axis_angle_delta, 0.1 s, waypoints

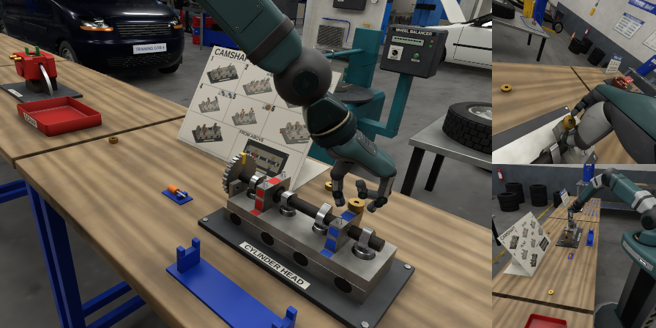R 274 -693 977, 16 1 -99, 6 -100 0, 21, tips 15 22 124, 15 72 125, 6 44 74. Base. Camera -247 -632 1279, 87 22 -45, 28 -96 7

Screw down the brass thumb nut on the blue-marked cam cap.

position: 0.0 0.0 0.1; rotation: -0.09 0.59 0.81 8.7; gripper: 2.0; thumb: 0.0 0.0 0.0; index: 0.0 0.0 0.0; middle: 0.0 0.0 0.0
base: 0.1 0.0 0.0
